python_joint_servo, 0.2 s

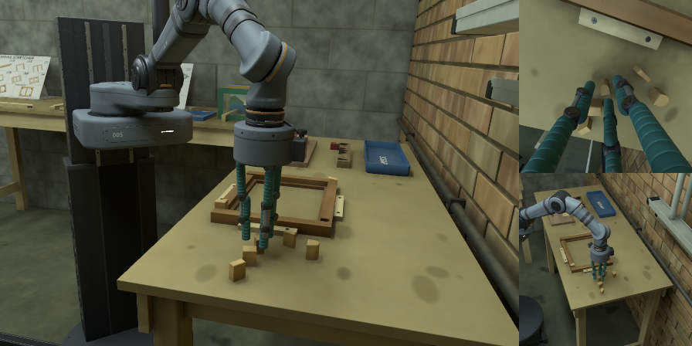R joints -26 22 49 77 -17 64 -28, 646 108 897, -1 0 -100, -27 96 0, 34. Torso joints 760. Base. Camera 1198 -239 1208, -81 50 -29, 52 86 4
arm.servo_j([-0.461, 0.377, 0.851, 1.346, -0.301, 1.114, -0.488])
arm.gripper.move(0.034)
torso.move(0.760)
base.move(0.000, 0.000, 0.000)

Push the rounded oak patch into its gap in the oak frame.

arm.servo_j([-0.463, 0.380, 0.860, 1.351, -0.295, 1.095, -0.483])
arm.gripper.move(0.026)
